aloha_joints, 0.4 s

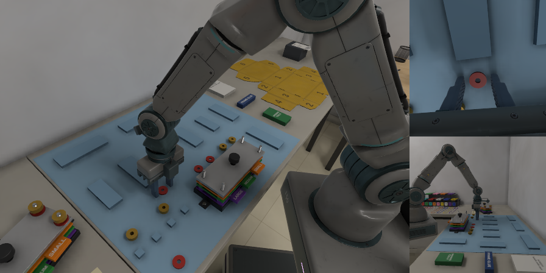R joints -5 34 -14 116 15 33 17, 510 -50 16, 0 0 -100, -60 -80 0, 40. Torso joints 470. Base. Camera 412 360 543, 0 -77 -63, -99 -7 9
[-0.090, 0.585, -0.249, 2.017, 0.260, 0.571, 0.304, 0.36, 0.470, 0.000, 0.000, 0.000]

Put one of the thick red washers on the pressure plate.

[-0.087, 0.594, -0.245, 2.017, 0.264, 0.561, 0.301, 0.36, 0.470, 0.000, 0.000, 0.000]
